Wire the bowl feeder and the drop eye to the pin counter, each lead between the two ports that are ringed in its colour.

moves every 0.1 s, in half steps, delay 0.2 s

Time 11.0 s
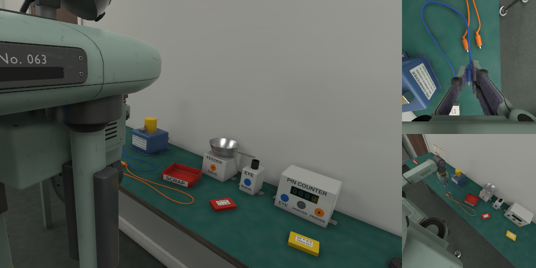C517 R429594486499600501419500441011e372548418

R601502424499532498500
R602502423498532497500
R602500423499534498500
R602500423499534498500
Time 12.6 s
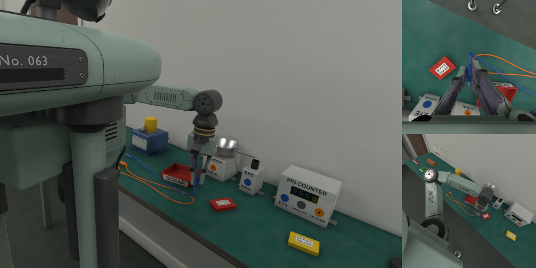C517 R514594420499600501406499535011e432538455

R601506533499536498500
R590522566499530498500
R573540580500522497500
R555548576
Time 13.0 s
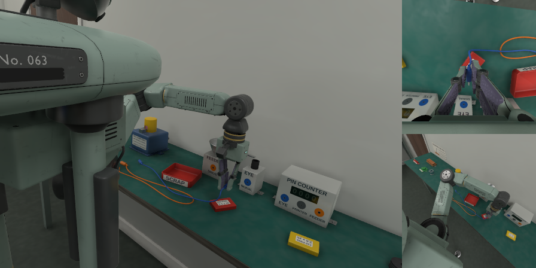C517 R538597426500600500420499559011e452542457

R544544564
R531530546502500499500
R520514530
R509504516
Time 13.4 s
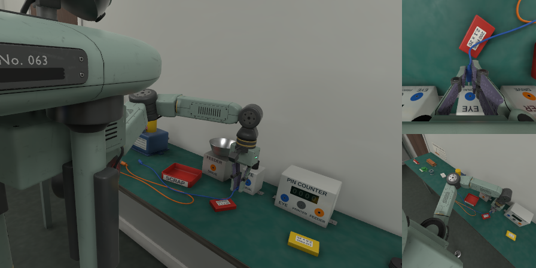C517 R546604437500600500421500562011e458548458

R503500508
hold
hold
hold
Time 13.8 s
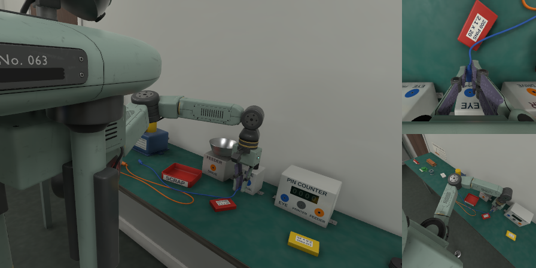C517 R547605439500600501421500562011e459549458

R503498508500498500500
R505496514500496500500
R509498516500496500500
R511500515
R509500513
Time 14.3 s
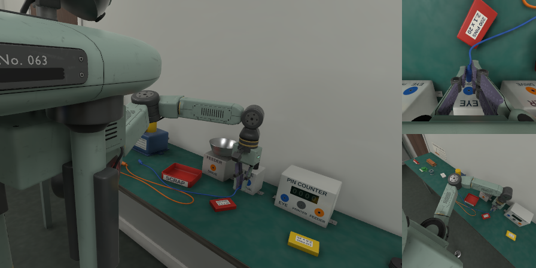C517 R548604441500600501420500560011e460549458

R508500511502500499500
R508500511
R510500510
R511500515
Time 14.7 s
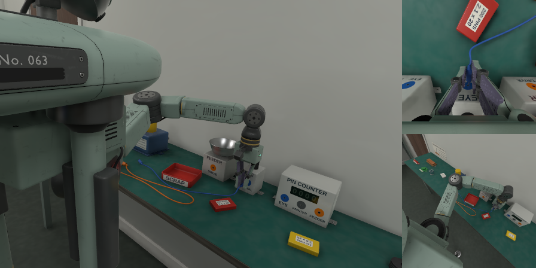C517 R550605443500600501420500560011e461549458

R511500515
R511500515503500498500
R513500518
R515500521505498494500
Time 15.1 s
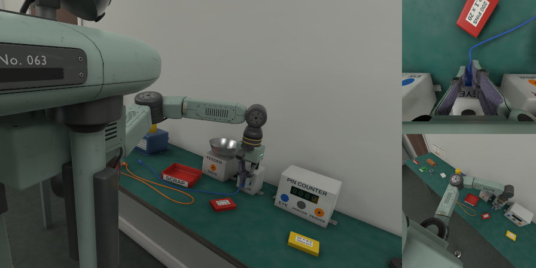C517 R551605445500600500420500560011e462549458

R516500523
R513498518
hold
R513498518506500495500
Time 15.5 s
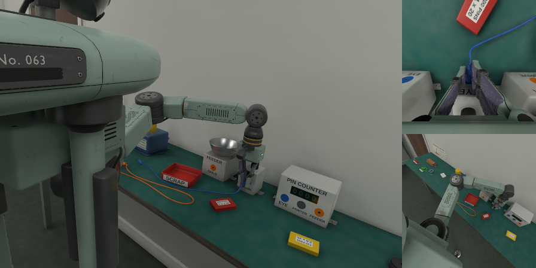C517 R552605446501600501420500560011e463549458

hold
hold
R507498512502498496500
R502498506500498497500
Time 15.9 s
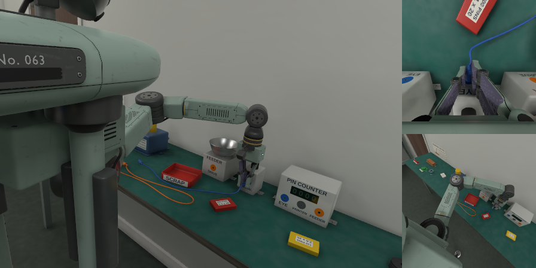C517 R552605446500600501420499561011e463549458

R500498503
R497498500500500500500
hold
hold
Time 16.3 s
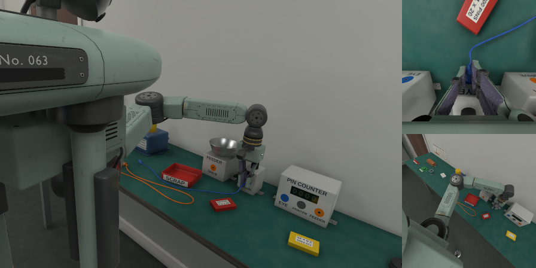C517 R552605446501600501420500560011e462549458

R497498500500500500523
hold
hold
hold
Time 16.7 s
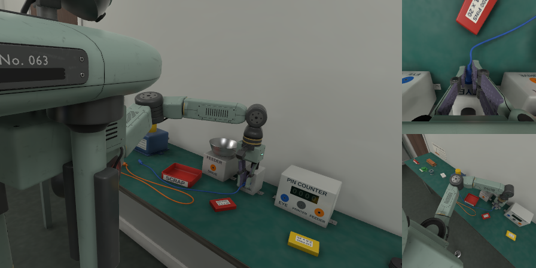C517 R552604446501600501420500560018e462549458

hold
hold
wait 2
R498486497
R494470492
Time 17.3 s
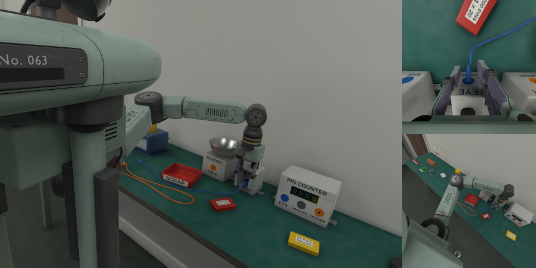C517 R552604446501600501420500560034e462549458

R480450475500498500500
R461440467500496500500
R427450484500484500500
R396470516498470501500
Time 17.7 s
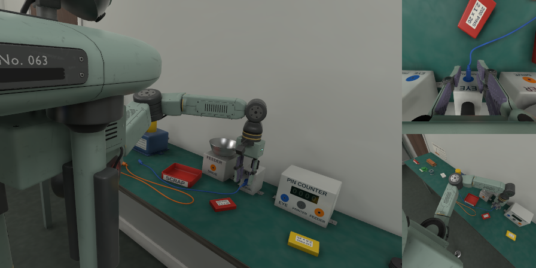C517 R547595441501600501419500559034e458544457

R381486544498462501500
R384496558498460501500
R383500563498458501500
R384500565500456503500
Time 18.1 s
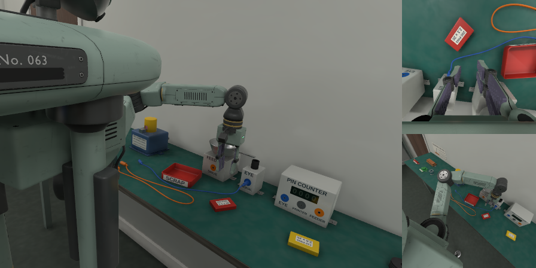C517 R524590448501600501407501537034e434542456

R382498566500456503500e391498466
R385498564498458501500e399498460
R384500565498458501500
R385500564500458500500
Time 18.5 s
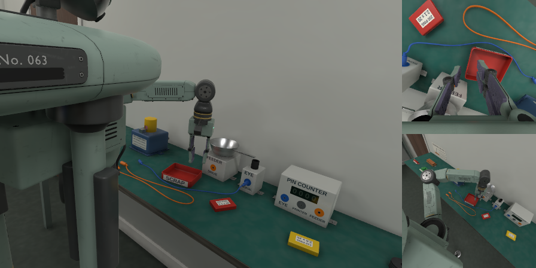C517 R502590460500600501400500510034e410542449

R388498564501458502500
R387498562500460503500
R384500565500458503500
R387502562500458500500
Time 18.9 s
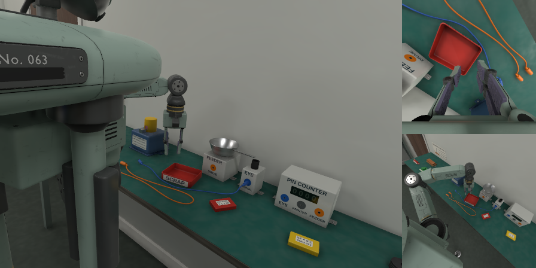C517 R477590474500600500402501478034e393544439

R401508555500464500500
R421516545501472502500
R451524528501482502500
R478524514501492502500
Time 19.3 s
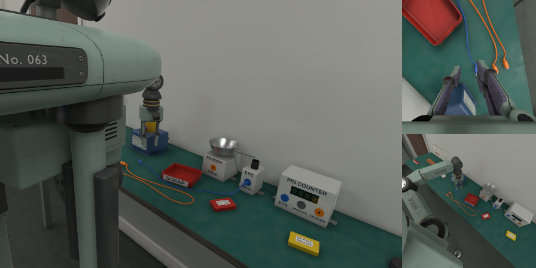C517 R454591487501600500412501452034e383546432

R495516504501498502500
hold
hold
hold
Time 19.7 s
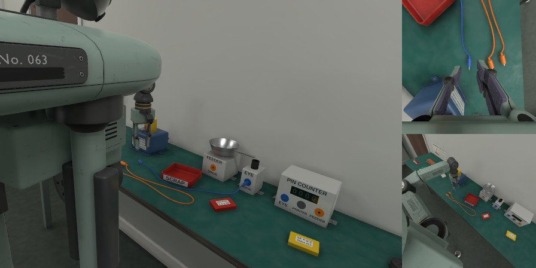C517 R450595489500600500416500446034e382548431

hold
R500510500
R500524500
R499544498
R499558498
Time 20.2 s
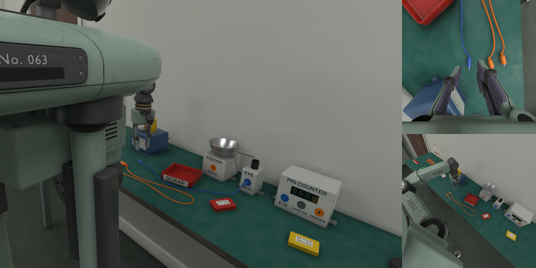C517 R450598489500600500416500446034e382549431

R499566498
R502560499
R502546499499500498500
R500530500
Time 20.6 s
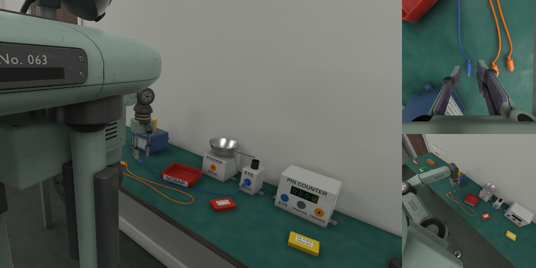C517 R449609489500600500416500446034e380555431

R500514500
hold
R500504500500502500466
hold
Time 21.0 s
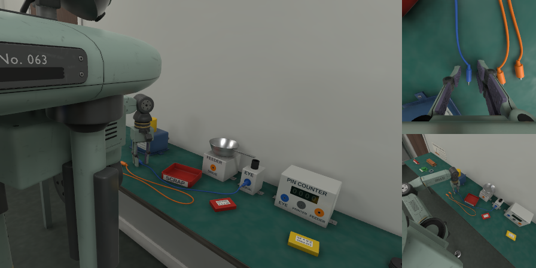C517 R449614489500600500416500446034e380557432

R500504500500500500500
hold
hold
hold
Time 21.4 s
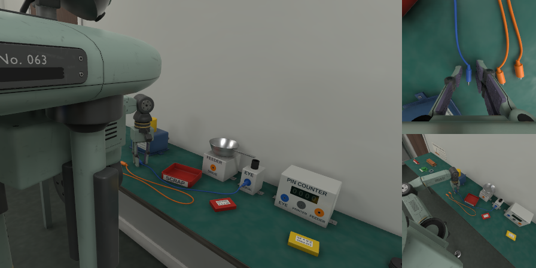C517 R450614489500600500415500447017e380557432

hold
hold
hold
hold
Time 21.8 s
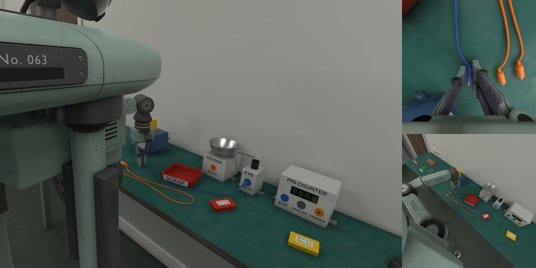C517 R450614489500600500415500447011e380557432

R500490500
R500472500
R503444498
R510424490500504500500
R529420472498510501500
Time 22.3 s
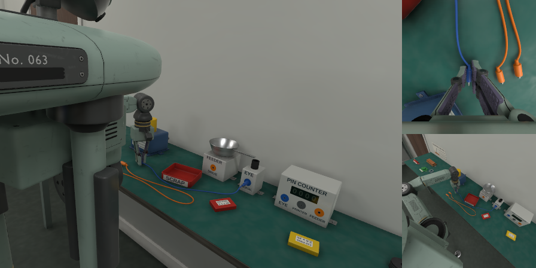C517 R450608489500600500415500447011e380554431

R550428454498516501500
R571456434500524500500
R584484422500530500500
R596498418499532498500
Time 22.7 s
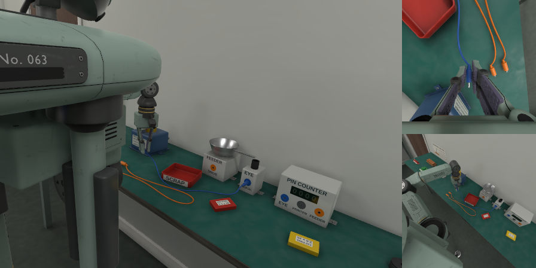C517 R457595482500600500411500454012e384547433

R600500423497530500500
R602502426497530500500e561482542
R603502427499532498500
R606500428499532498500
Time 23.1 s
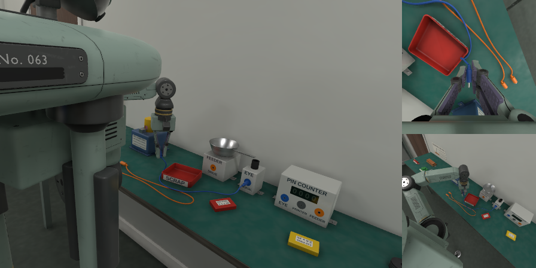C517 R478594465499600500403499476011e394544440

R603500430499530498500
R604500429499530498500
R604502429499530498500
R607502430499532498500
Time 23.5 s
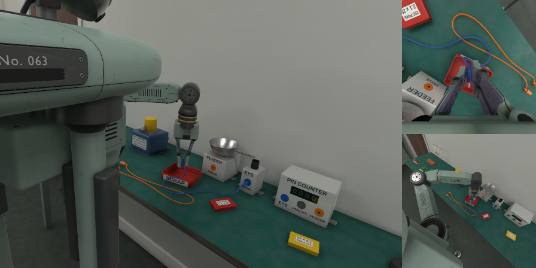C517 R503594447499600500400499502011e414540450

R605500431499532498500
R605498431502532499500
R605500431502530499500
R605500431499530498500
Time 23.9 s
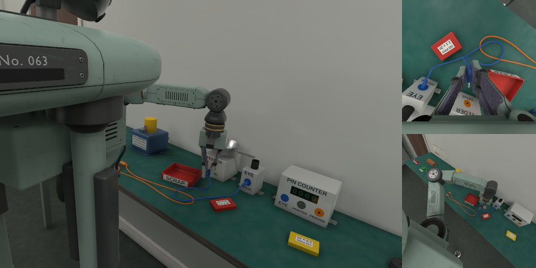C517 R523594434499600499403499523011e440538456

R606500428499532498500
R605502431500532497500
R606506435500530497500
R607520450499528498500
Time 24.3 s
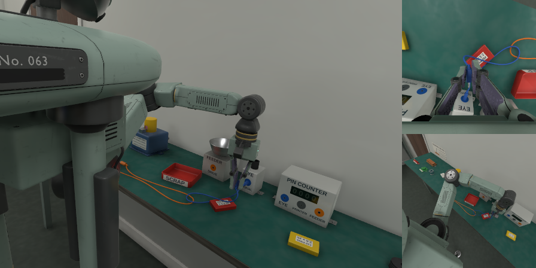C517 R546594418499600500411499545011e467538453

R602536473499524498500
R579546510499514498500
R554546540500504497500
R533532545
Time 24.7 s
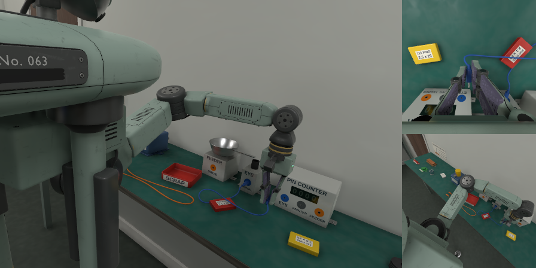C517 R569600410498600499421499561011e488544447

R519516533
R510504517
hold
R500500503
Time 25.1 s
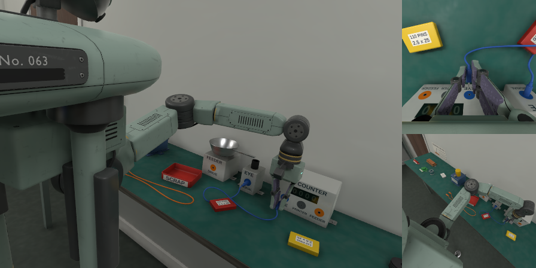C517 R574605417499600499421500561011e489547447

R500500503
hold
hold
hold
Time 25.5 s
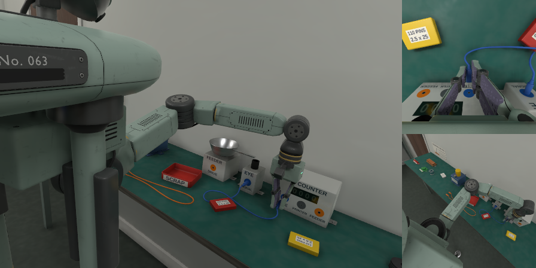C517 R574605417500600500421500561011e489547447

R504500505
R507498512500502500500
R509498516
R511500515
R511500515
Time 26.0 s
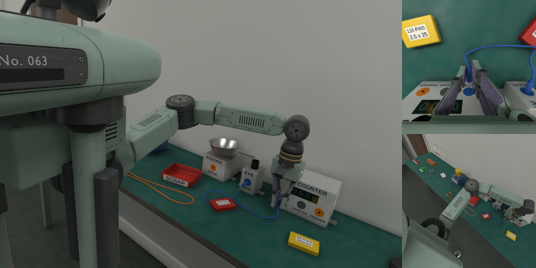C517 R576605419500600500422500562011e490547447

R509500513502500499500
R508500511
R510500510
R512500513
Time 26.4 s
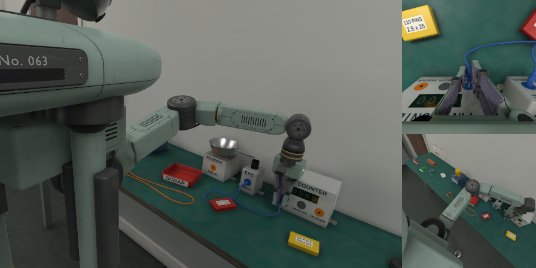C517 R577605422500600500422500562011e491548447

R516500518
R519500523504500495500
R520496525507500493500
R512496516
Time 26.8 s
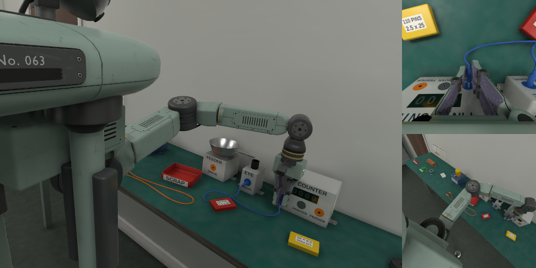C517 R578605423499600499422499562012e492548446

R511498515
R511498515504500495500
hold
hold
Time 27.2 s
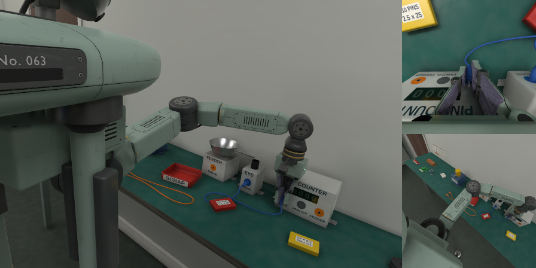C517 R580605425500600500421500562011e492549446

R505498506
R498496497503502498500
R485496479502502499500
R469498458498500501500e484484505
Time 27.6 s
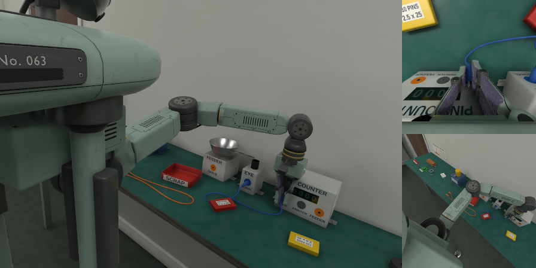C517 R579605424501600502421500562011e492548446

R458502446e480486507
R454506444
R457514445497500502500
R464522454
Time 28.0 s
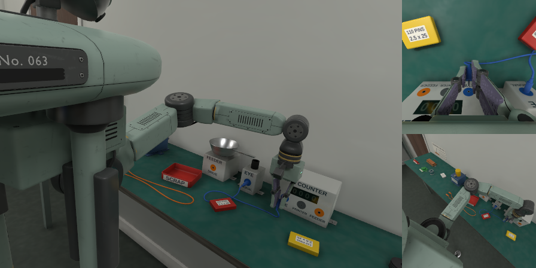C517 R571605413501600501421500562011e488545448

R487526482
R506528508
R516526523
R522524526
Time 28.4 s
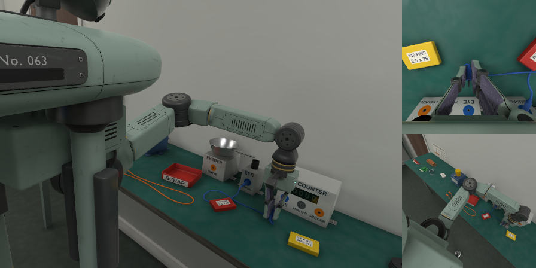C517 R568610410499600500421500562011e487547449

R519520523
R516518518
R512514513
R507510507502500499522
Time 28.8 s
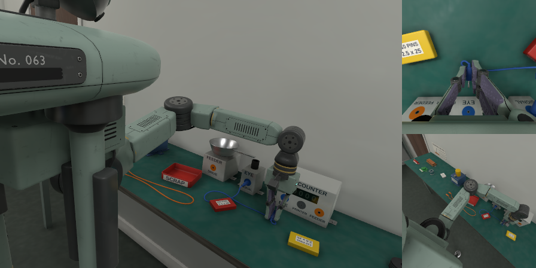C517 R571613414499600499421500562012e488550449

hold
hold
hold
hold
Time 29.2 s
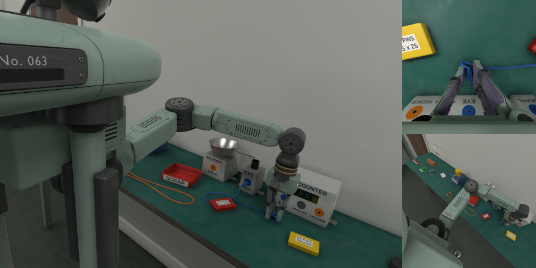C517 R572613414499600500421500562023e489550448

hold
hold
hold
R501498502498496501500
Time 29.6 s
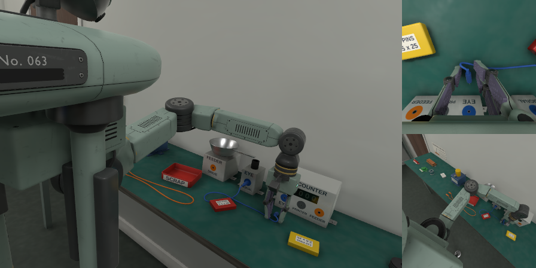C517 R572614414499600500421500562032e489550448

R501494502495492504500
R502494503490488507500
R502498503487484509500
R503502500489488505500
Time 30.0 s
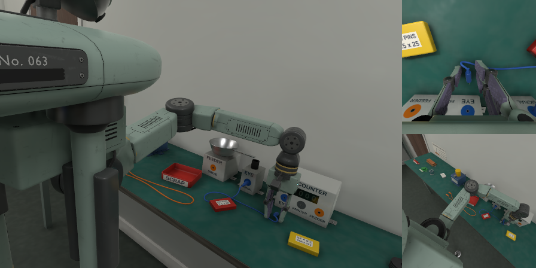C517 R572613415496600495417500556034e489551448

hold
hold
hold
R501502502
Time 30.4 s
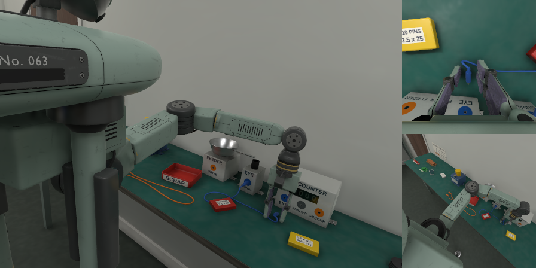C517 R572613415495599491415500553034e490552448

R501502502501502502466
hold
hold
hold
hold
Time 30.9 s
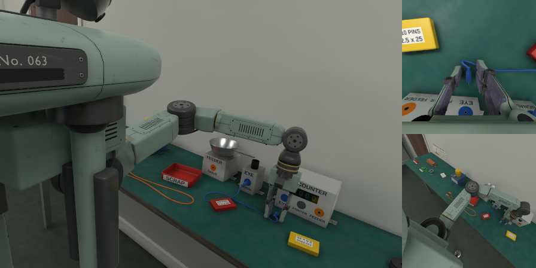C517 R573613415494599492416499554025e490552448

hold
hold
hold
hold
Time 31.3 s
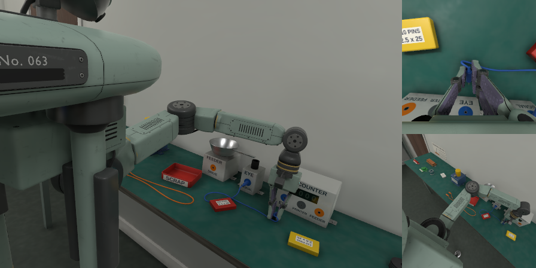C517 R573613415494599492416499554011e490552448

hold
R500496500505502496500
R501490502510502493500
R502480503515504489500
R505476506519508486500
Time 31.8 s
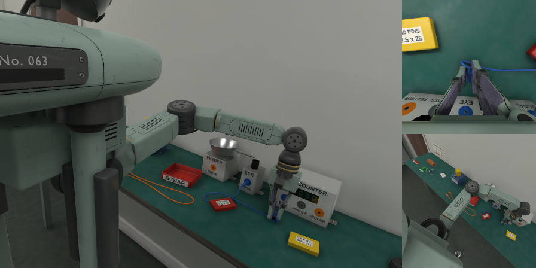C517 R573613415496600495416500554011e490551448

R506474508523508484500
R506478508523508484500
R505484506518506487500
R504490505511504492500
